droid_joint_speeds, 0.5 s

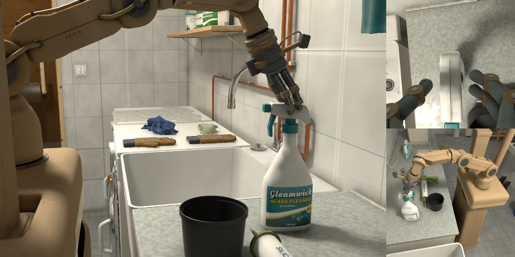R joints 79 57 35 -25 72 87, 138 -515 266, 1 -45 -89, -100 7 -4, 41, tips 0 -28 122, 10 27 123, -10 27 123. Torso joints 588. Camera -607 -157 376, 96 -21 -19, -21 -98 0

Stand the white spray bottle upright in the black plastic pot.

[0.00, 0.05, -0.01, 0.02, -0.05, 0.02, 0.65, 0.000, 0.009, 0.000, 0.000, -0.011, 0.000, 0.000, -0.011, 0.000, 0.000]
